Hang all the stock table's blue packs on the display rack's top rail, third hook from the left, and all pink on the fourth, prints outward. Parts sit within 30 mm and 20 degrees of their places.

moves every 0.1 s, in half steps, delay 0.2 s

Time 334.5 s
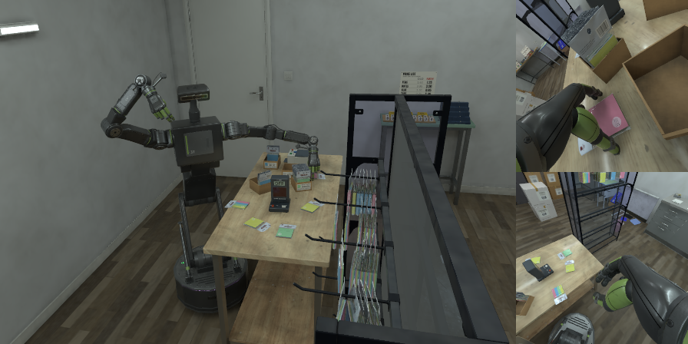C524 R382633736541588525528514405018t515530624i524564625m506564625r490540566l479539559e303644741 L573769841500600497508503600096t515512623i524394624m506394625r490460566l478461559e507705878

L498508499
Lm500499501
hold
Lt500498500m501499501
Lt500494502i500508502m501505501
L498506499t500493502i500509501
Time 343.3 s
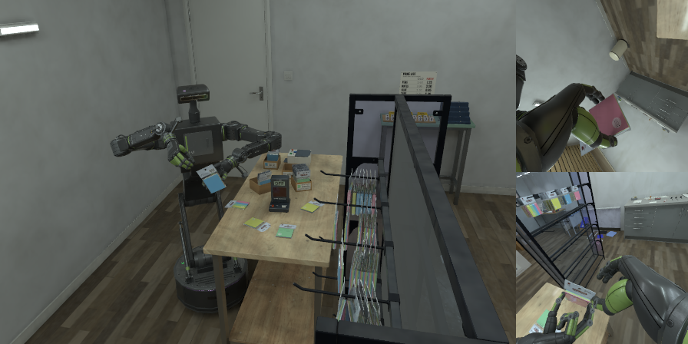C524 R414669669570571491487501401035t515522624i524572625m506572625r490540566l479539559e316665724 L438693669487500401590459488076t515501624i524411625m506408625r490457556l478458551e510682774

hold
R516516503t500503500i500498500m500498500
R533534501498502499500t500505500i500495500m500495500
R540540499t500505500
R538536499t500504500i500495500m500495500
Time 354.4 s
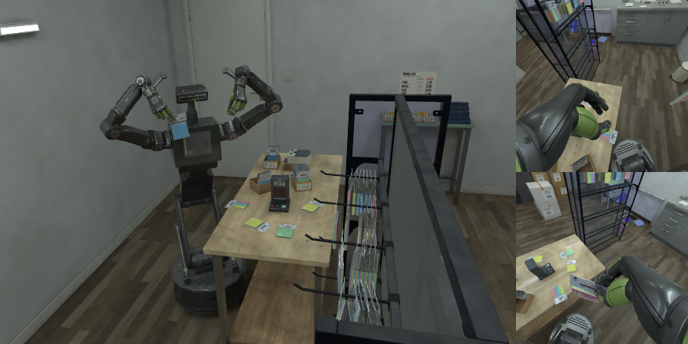C524 R383633730539588528535514407000t515539624i523550626m506551625r490543556l478542551e303644727 L453633758452587494464486592019t515470624i524436626m506436626r490460566l479461560e508640819

B512454566
B513451571
B514448576
B515446579
B515445579
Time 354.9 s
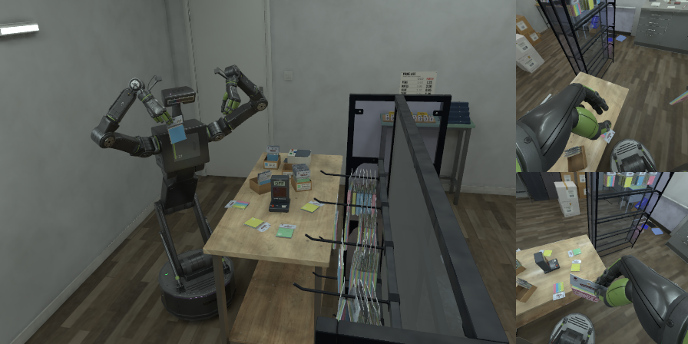C524 R384633716531588537557514419000t515539624i523550626m506551625r490543556l478542551e308644692 L446633759455587483443486581019t515470624i524436626m506436626r490460566l479461560e483641833

B516444580
B515446577
B514449574
B512452569
B511456563
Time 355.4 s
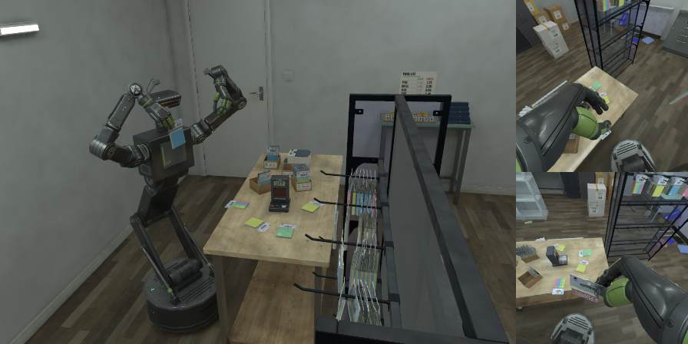C524 R390633698519587545578514439000t515539624i523550626m506551625r490543556l478542551e325644654 L436633758462588470422486560019t515470624i524436626m506436626r490460566l479461560e451641841

B510461556
B508467548
B507473539
Rt502511496 B505480529
B503487518
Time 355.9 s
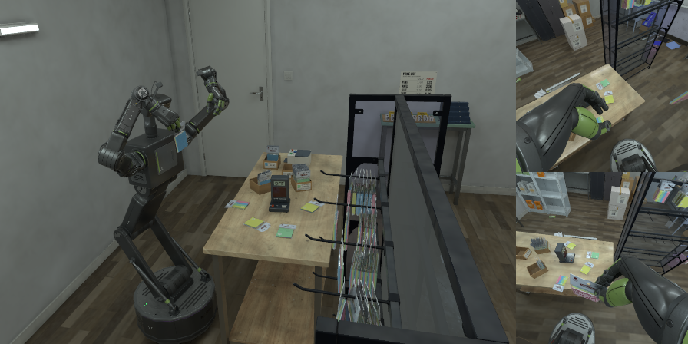C524 R399634687509587548589514457000t515539624i523550626m506551625r490543556l478542551e343644632 L431633756469588463410486542019t515470624i524436626m506436626r490460566l479461560e429641840

B501494508
hold
hold
hold
hold
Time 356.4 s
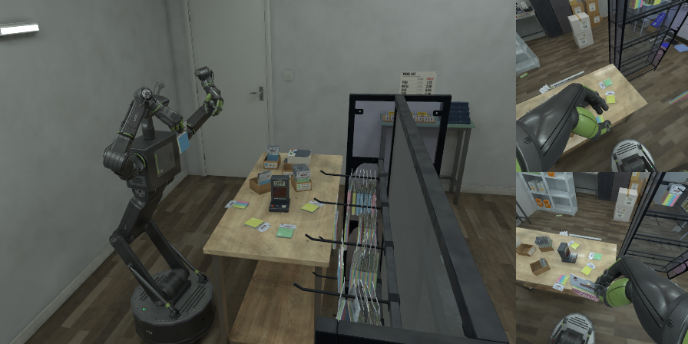C524 R401633686507587548591514461000t515539624i523550626m506551625r490543556l478542551e346644629 L430633756471588462409486538019t515470624i524436626m506436626r490460566l479461560e425641840

hold
L517502504496494502500
R496498502 L540506511493488503500
L564510518490482507500
L583514526486476508500
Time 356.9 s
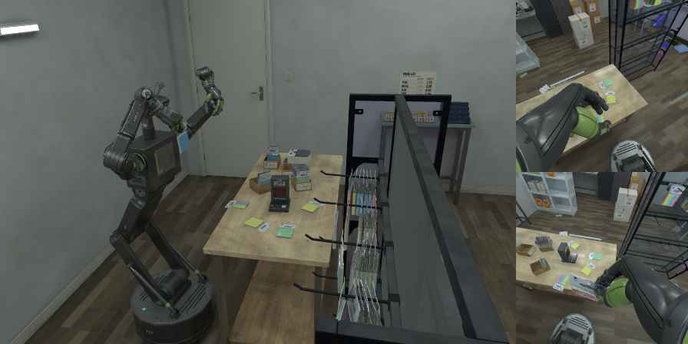C524 R401633685507587548591514461000t515539624i523550626m506551625r490543556l478542551e346644629 L433634756471587459408486536019t515470624i524436626m506436626r490460566l479461560e426643841

L597522533484470509500
L603528539484466509500
L603534543487464510500
L598538547491466508500e494532526
L592544554492466508500
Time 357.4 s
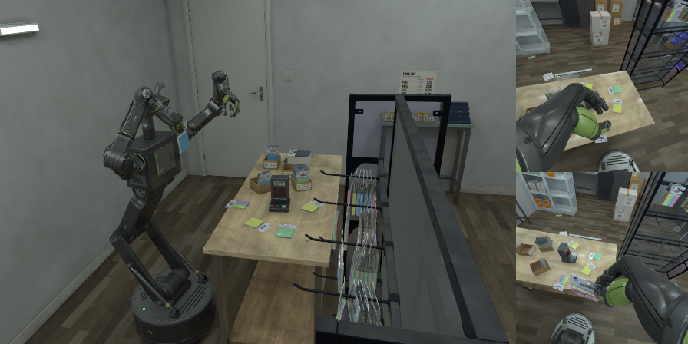C524 R401633686507587548591514461000t515539624i523550626m506551625r490543556l478542551e346644629 L458639763477578442403481513019t515470624i524436626m506436626r490460566l479461560e427653847

L587548561494464507500
L582554565496464506500
L578554567498466505500
L570556572500466504500
L563560577500466504500
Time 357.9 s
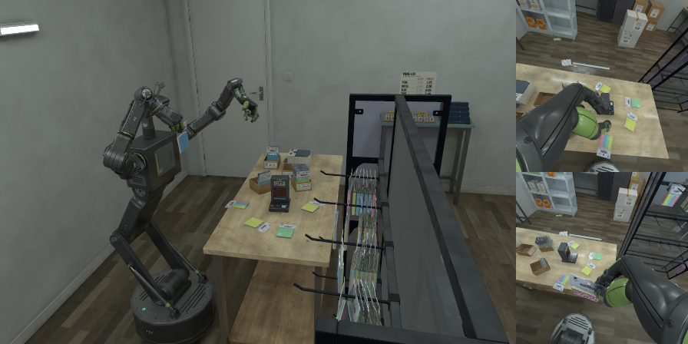C524 R401633686507587548591514461000t515539624i523550626m506551625r490543556l478542551e346644629 L484653779492573432405474483019t515470624i524436626m506436626r490460566l479461560e426662853

L555560579502468506500
L551560580504468505500
L547562584506468504500e484518518
L538562590509468505500
L531558593510468504500
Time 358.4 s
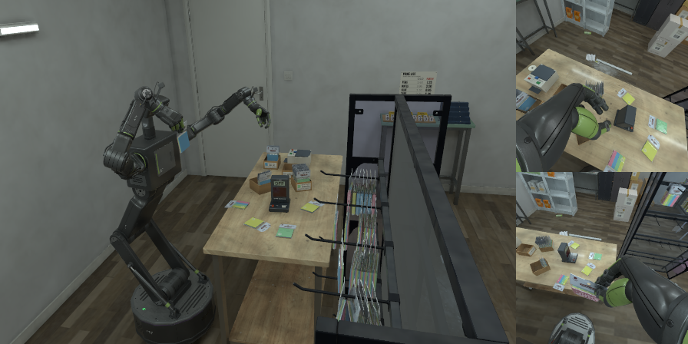C524 R401633686507587548591514461000t515539624i523550626m506551625r490543556l478542551e346644629 L502670801509574433416469455019t515470624i524436626m506436626r490460566l479461560e422669858

L526560593510470504500
L521558595512470503500
L513556597514470503500
L505554600514470503500
L502550601514472503500
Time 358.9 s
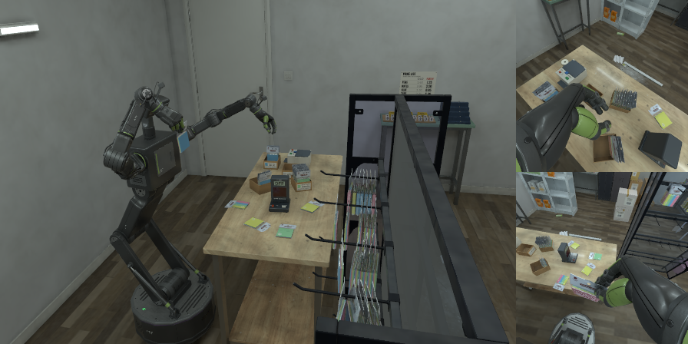C524 R401633686507588548591514461000t515539624i523550626m506551625r490543556l478542551e346644629 L510687827523580445434471431019t515470624i524436626m506436626r490460566l479461560e417675863

L494548604517472504500
L488544605519472505500
L484540605519474505500
L480536606521474504500
L473530605523476503500
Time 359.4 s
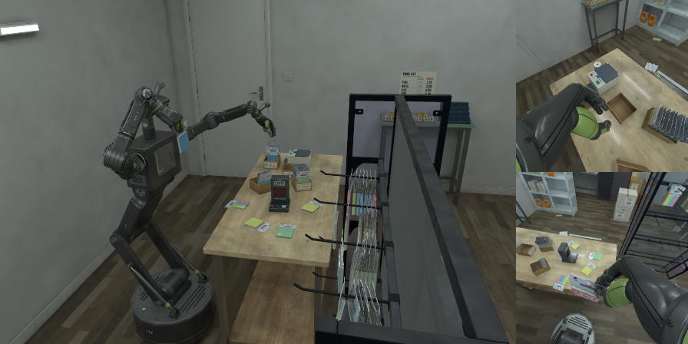C524 R401633686507588548591514461000t515539624i523550626m506551625r490543556l478542551e346644629 L510701856532588465455481412019t515470624i524436626m506436626r490460566l479461560e411679867

L466528605523476503500
L470536598520480502500
L479550583517484504500
L490560559510490502500
L498562536
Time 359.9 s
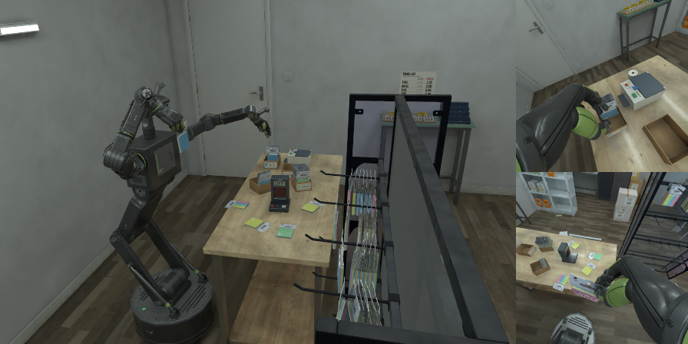C524 R401633686507588548591514461000t515539624i523550626m506551625r490543556l478542551e346644629 L504712885534594489475498403019t515470624i524436626m506436626r490460566l479461560e406682870

L500552522
Rt500511496 L501536513
L498518505
hold
hold
